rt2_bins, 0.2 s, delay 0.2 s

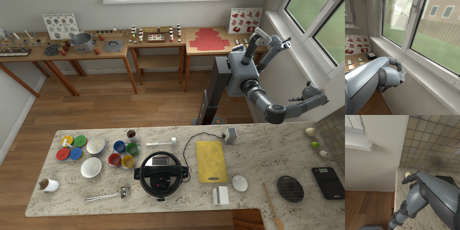R 443 -258 300, -14 40 -91, 89 -35 -29, 71, tips 17 -13 122, 29 105 124, 6 44 75, -13 40 67. L 499 220 397, 69 -32 -65, -42 -91 0, 0, tips 35 -77 94, 30 -110 120, 6 -40 64, -13 -37 59. Base. Camera -487 -918 1272, -1 51 -86, 100 -1 -1

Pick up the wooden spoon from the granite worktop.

0 140 106 120 170 176 52 67 128 128 128 128 128 128 128 128 128 128 128 128 128 128 128 128 128 128 255 128 128 128 128 128 128 128 128 128 128 128 128 128 128 128
